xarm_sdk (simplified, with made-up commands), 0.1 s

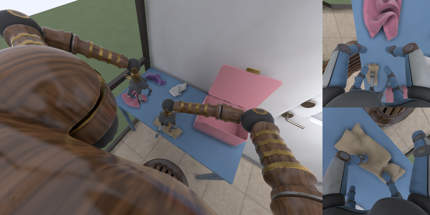R 423 222 825, 0 0 -100, 5 100 0, 68, tips 0 -45 178, 127 0 171, 0 43 177, -127 0 171. L 450 490 969, 0 0 -100, 70 71 0, 80, tips 0 50 179, 49 0 179, 0 -50 178, -50 0 179. Base. Head 35 58. Camera 92 45 1685, 43 30 -85, 57 -82 0
right.set_servo_cartesian([422.7, 222.4, 824.9, -179.9, 0.1, 177.2])
right.set_gripper_position(297)
right.move_thumb(0.0, -45.2, 177.7)
right.move_index(126.8, 0.1, 171.4)
right.move_middle(0.0, 42.7, 177.3)
right.move_ring(-126.9, -0.2, 171.2)
left.set_servo_cartesian([449.8, 489.6, 969.2, 180.0, 0.0, 135.2])
left.set_gripper_position(347)
left.move_thumb(0.0, 49.8, 178.9)
left.move_index(49.3, -0.1, 178.6)
left.move_middle(0.1, -49.6, 178.4)
left.move_ring(-49.8, 0.0, 178.5)
base.move(0.0, 0.0, 0.0)
head.move(35.1, 58.0)

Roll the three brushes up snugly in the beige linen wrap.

right.set_servo_cartesian([426.6, 221.8, 824.2, -179.9, 0.1, 177.2])
right.set_gripper_position(309)
right.move_thumb(0.0, -46.1, 178.5)
right.move_index(136.1, 0.1, 165.3)
right.move_middle(0.0, 43.9, 177.8)
right.move_ring(-136.5, -0.2, 165.2)
left.set_servo_cartesian([449.9, 489.4, 969.2, 180.0, 0.0, 135.2])
left.set_gripper_position(348)
left.move_thumb(0.0, 49.6, 178.9)
left.move_index(49.4, -0.1, 178.5)
left.move_middle(0.1, -49.4, 178.4)
left.move_ring(-49.6, 0.0, 178.4)
base.move(0.1, 0.0, 0.0)
head.move(35.0, 58.0)
